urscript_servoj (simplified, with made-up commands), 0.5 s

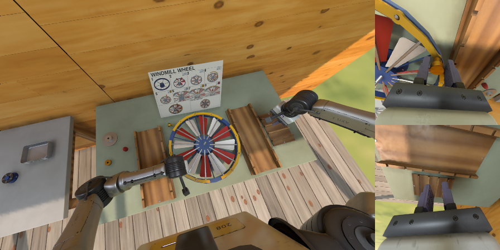R joints 58 88 -86 111 -102 64 -84, 356 -509 193, 0 1 -100, 95 32 0, 22. L joints 34 22 -83 122 37 -102 88, 254 20 110, -1 0 -100, 6 100 0, 34. Torso joints 484. Base. Head -15 69. Camera 214 -14 801, 35 -9 -93, -26 -97 0
right: servoj([1.0051, 1.5313, -1.4960, 1.9301, -1.7719, 1.1169, -1.4584])
right: rq_move(195)
left: servoj([0.5889, 0.3781, -1.4523, 2.1345, 0.6504, -1.7816, 1.5316])
left: rq_move(164)
set_torso([0.484])
set_base([0.000, 0.000, 0.0000])
set_head([-0.2605, 1.1986])

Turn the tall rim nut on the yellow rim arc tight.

right: servoj([1.0048, 1.5306, -1.4962, 1.9310, -1.7725, 1.1166, -1.4568])
left: servoj([0.5887, 0.3797, -1.4518, 2.1355, 0.6510, -1.7819, 1.5317])
left: rq_move(255)
